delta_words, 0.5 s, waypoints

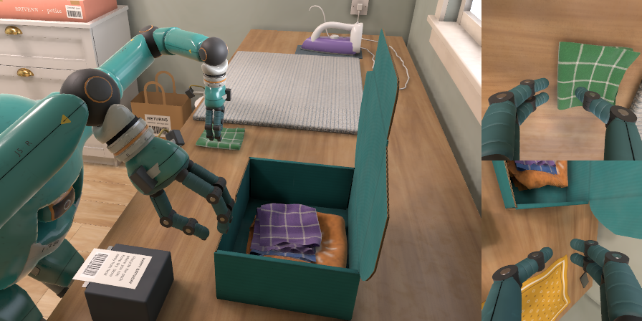R -44 391 462, 62 77 -14, 75 -64 -16, 24, tips 0 -21 145, 12 20 147, -12 20 147. L -69 564 1071, 1 100 3, 18 -3 98, 37, tips 0 28 145, 12 -26 147, -12 -26 147. Base. Camera 1382, 0 53 85, 100 0 0

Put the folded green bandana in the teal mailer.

R open 1t500500500i500500500m500500500 L right 4 down 45 away 3 tipaway 0 open 1t500500500i500499500m500500500 B500500500
